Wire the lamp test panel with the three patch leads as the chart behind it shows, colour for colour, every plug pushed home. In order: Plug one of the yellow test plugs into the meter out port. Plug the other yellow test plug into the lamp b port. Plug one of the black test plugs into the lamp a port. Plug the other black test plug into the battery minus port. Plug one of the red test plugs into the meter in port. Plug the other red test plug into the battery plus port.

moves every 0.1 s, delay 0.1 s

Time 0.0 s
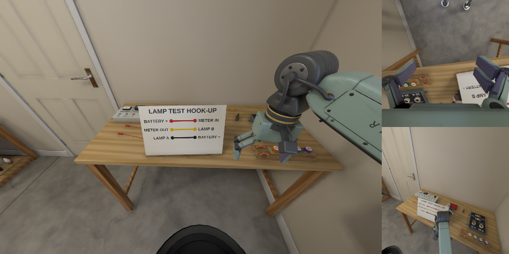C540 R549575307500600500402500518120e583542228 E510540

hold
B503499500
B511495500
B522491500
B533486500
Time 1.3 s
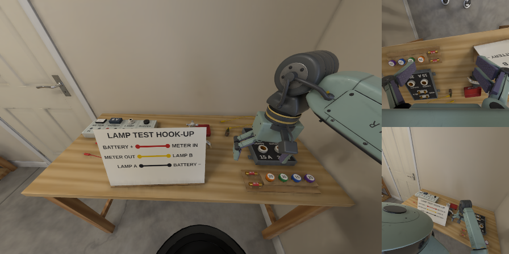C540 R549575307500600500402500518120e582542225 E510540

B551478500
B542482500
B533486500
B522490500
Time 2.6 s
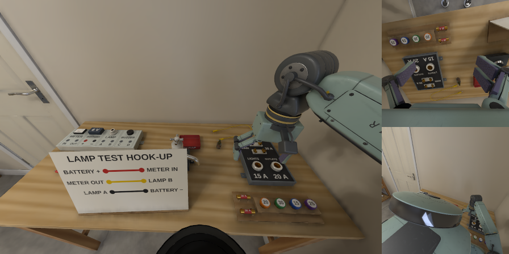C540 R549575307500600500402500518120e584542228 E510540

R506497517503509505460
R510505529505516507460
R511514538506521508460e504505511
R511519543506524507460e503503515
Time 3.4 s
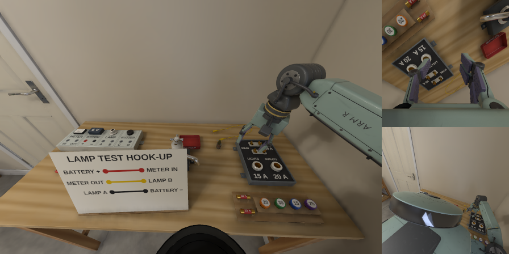C540 R555584332489599512423484561062e585543239 E510540

R498512539495525499500e497501546
R496509534494525499500e495502545
R495509531493525499500e492499541
R495508529494526499500
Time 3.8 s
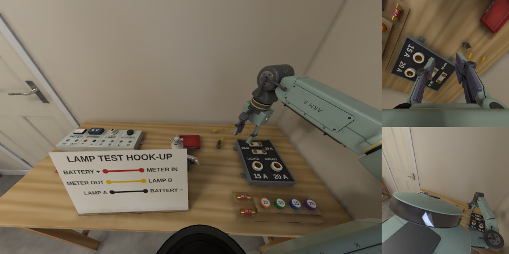C540 R555589348494600508449490586046e585544258 E510540

R496507526494526500500
R495506523495526500500
R495507521496526501500
R496507520497525501500e495509522
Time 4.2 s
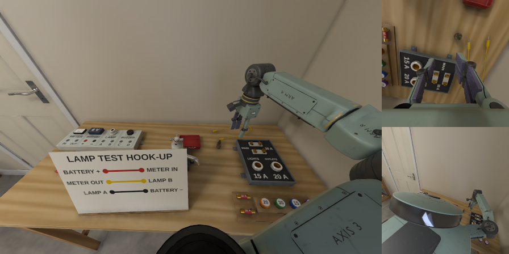C540 R553592359495600500485499599046e580542272 E510540

R496507519497526501500e496513521
R496508518498526501500
R496507516498526500500
R496506515498526500500
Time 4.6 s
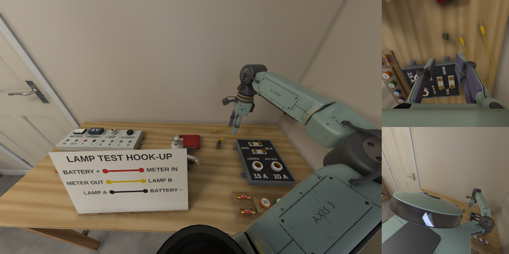C540 R551595366493600497518504598046e577545281 E510540

R496507515499527500500
R496507515499526500500
R497507514499526500500
R497507514500526500500
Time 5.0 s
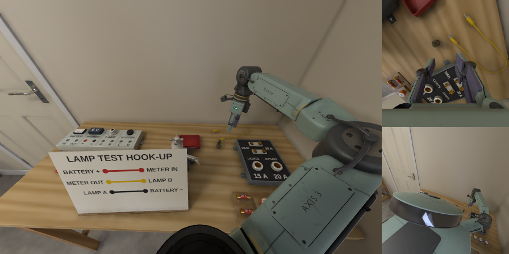C540 R550598373492600498557507582046e574544287 E510540

R497507513500527500500
R496507512499526499500e497507509
R496507512499526499500e498511511
R496508512499526499500
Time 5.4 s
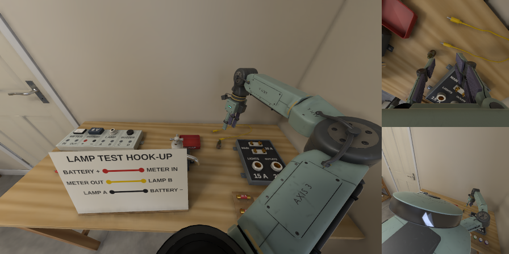C540 R548601379492600500583507555046e572545291 E510540

R497508512499527499500
R497507512499526499500
R497508511499526499500
R497508511499527499500
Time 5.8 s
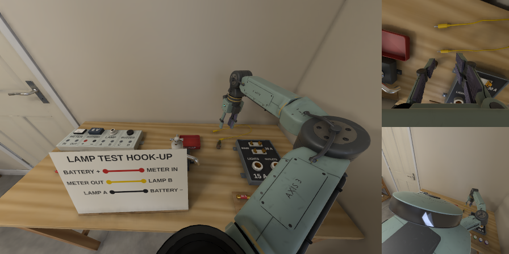C540 R547604384493600501598507520046e570547295 E510540

R497508511499527499500
R497508511499526500500
R497508511498526500500
R497508511498526499500
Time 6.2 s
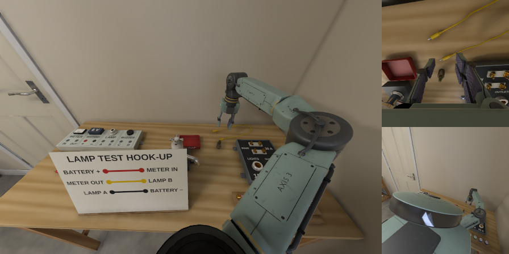C540 R546608388494600501598506482046e567547299 E510540

R497508511498526499500
R497509510498526500500
R497510510498526500500
R497510510498526500500
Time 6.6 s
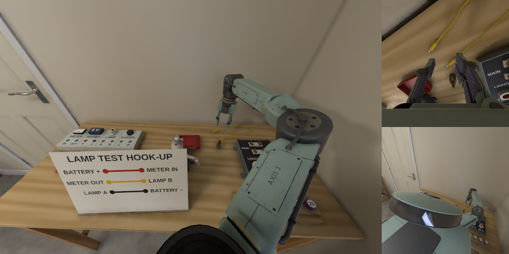C540 R545611393495600500584504447046e563548304 E510540

R497510510498526500500
R498511510498526501500
R498512510498526501500
R498512509498524501500
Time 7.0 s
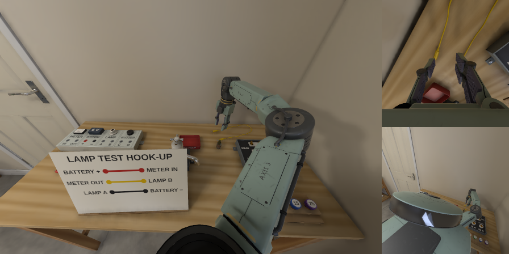C540 R543615397494600498559502419046e559550308 E510540

R497513509498522501500
R499514507499518500500
R499514505499512500500
R500509502500507500500
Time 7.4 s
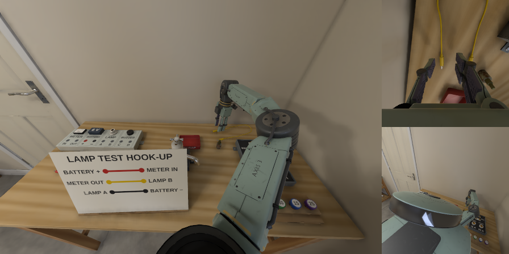C540 R543621400492600498530500405046e556554312 E510540

hold
hold
hold
R498512502500494500460
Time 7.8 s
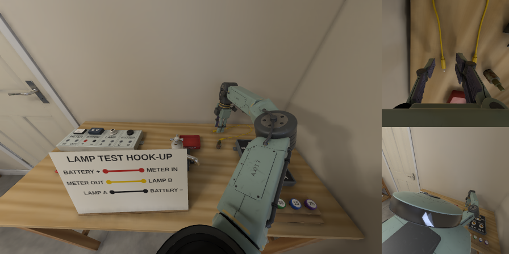C540 R543623401492600498524500403046e556555312 E510540

R496522504499489500460
R496519504499491500460
R498507502500497500462
hold
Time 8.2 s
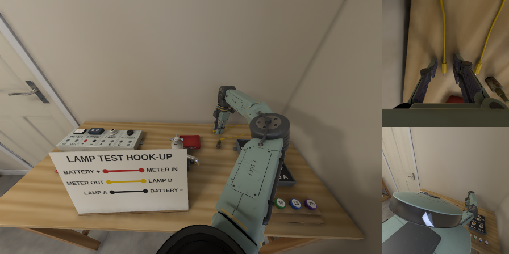C540 R542628402492600496534499406032e555558315 E510540

hold
hold
hold
R506493499504497501500
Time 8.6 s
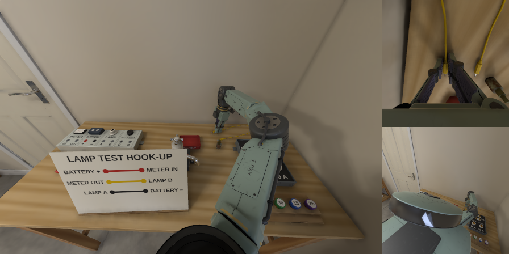C540 R542629402493600496534499406011e555559315 E510540

R514483497508494500500
R528475493514490498500
R536475490517487496500
R540478488518485496500
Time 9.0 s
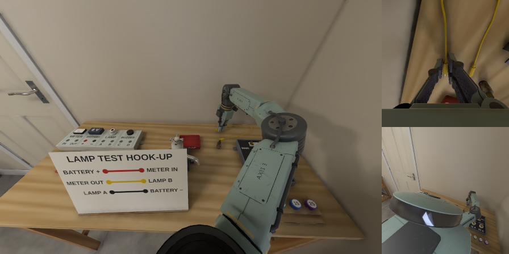C540 R547623401494600507542509410010e562553307 E510540

R541480487519484496500
R540479485519484495500
R539477484518484494500
R536474484516483493500
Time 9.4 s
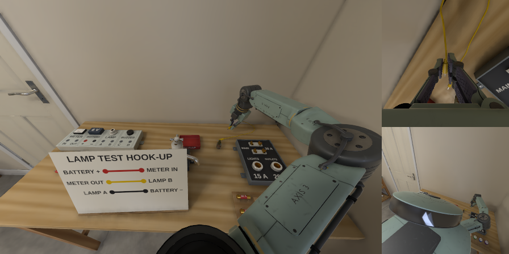C540 R562615396496596529559526423010e576548286 E510540

R532473484515483491500
R527470483515483489500
R522468482515484487500
R517467483514485486500
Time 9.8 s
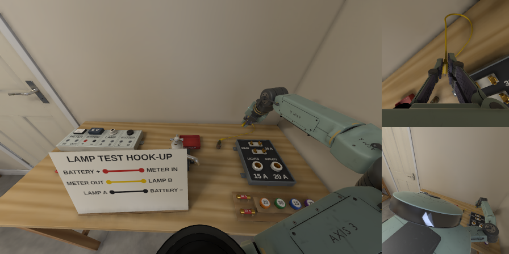C540 R577603388498585552581532450010e584547266 E510540

R513467484514486485500
R510466486514487485500
R507466486515487486500
R506465487516488486500
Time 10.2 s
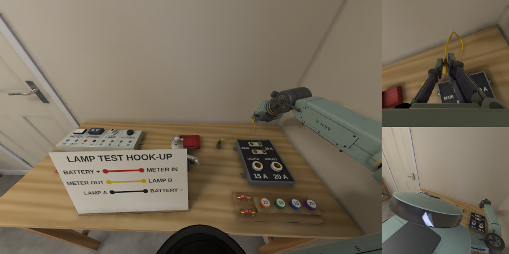C540 R583589381503573568594521474010e586545249 E510540

R506464488518489486500
R504462490519490487500
R503460492520492489500
R504458495521494490500
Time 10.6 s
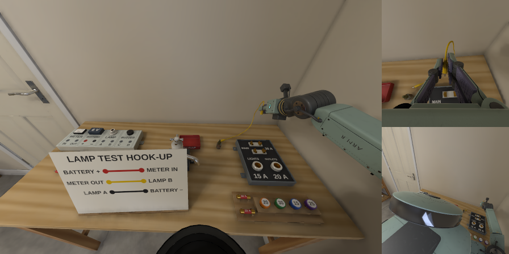C540 R585573376503553585600504493010e587549234 E510540

R504455497522496491500
R503455500522499493500
R502455502521501495500
R501460504518503497500
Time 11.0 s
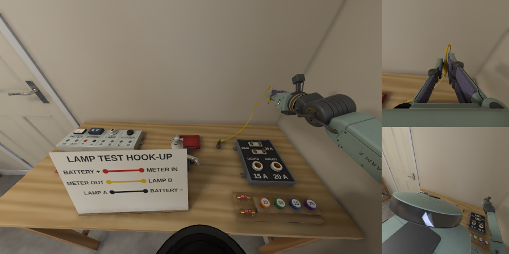C540 R587555375504525597600492498010e588555226 E510540

R501462505515505498500
R502462505514507499500
R502458505513509499500e508536527
R501452505512513499500e506525534
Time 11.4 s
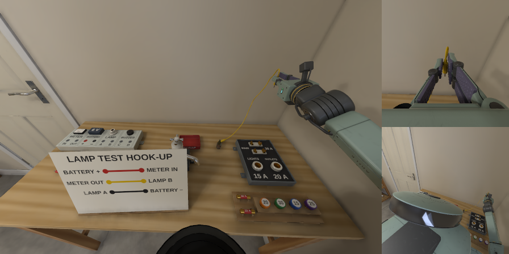C540 R587539376510502599599489490010e590566230 E510540

R500447505510516500500e503507539
R499444502507518502500e499484538
R499444500503519503500e495464534
R499444497499519504500e490448528
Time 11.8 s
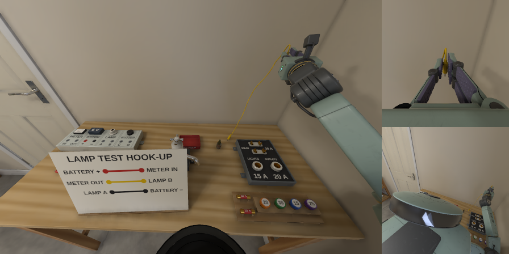C540 R588517378530489595595492469010e592568244 E510540

R498445495496519506500e483437525
R497449493494519508500
R496456492493518509500
R496472492493514508500e480464522
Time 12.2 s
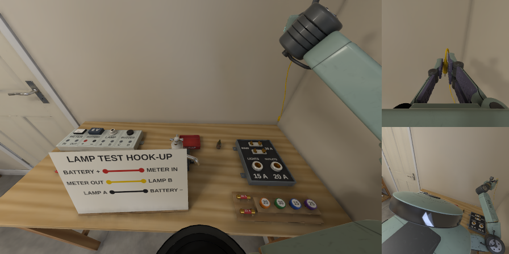C540 R587495376555496584584498445010e585545255 E510540

R497488494495509506500e489486520
R500497497497505503500e496498513
hold
hold
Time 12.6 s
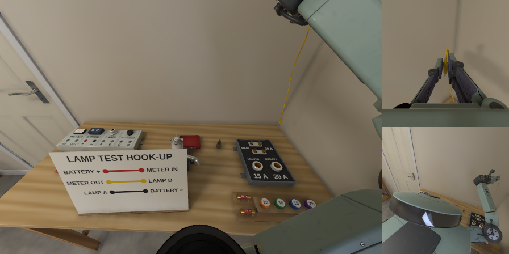C540 R586487374566508575575500434010e580536263 E510540

R499500500
hold
hold
hold
